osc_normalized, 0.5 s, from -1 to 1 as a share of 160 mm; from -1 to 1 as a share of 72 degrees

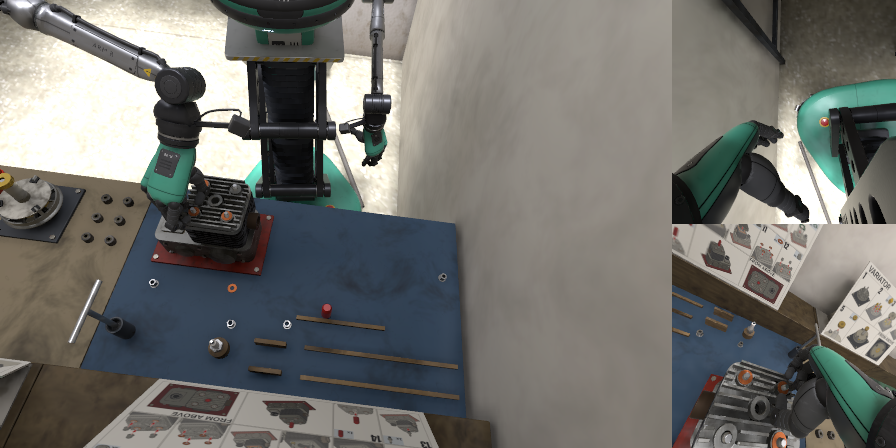R 495 -157 945, 2 4 -100, 91 -42 0, 12, tips 17 28 107, 17 67 108, 7 43 74, -10 41 65, -22 39 59. L 73 212 636, -60 -27 -76, -63 -43 65, 96, tips 15 12 123, 21 -106 124, 4 -106 125, -13 -107 122, -28 -104 102. Base. Camera 839 46 1522, -48 8 -87, 5 100 6

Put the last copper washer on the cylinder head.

[-0.003, -0.003, 0.318, 0.000, 0.000, 0.000, 0.74, 0.000, 0.000, 0.000, 0.000, 0.000, 0.000, 0.000, 0.000, 0.000, 0.000, 0.000, 0.008, 0.005, 0.001, 0.006, 0.000, 0.000, 0.000, 0.000, 0.000, 0.000, -1.00, 0.000, 0.000, 0.000, 0.000, 0.000, 0.000, 0.000, 0.000, 0.000, 0.000, 0.000, 0.000, 0.000, 0.000, 0.000, 0.000, 0.000, 0.000]
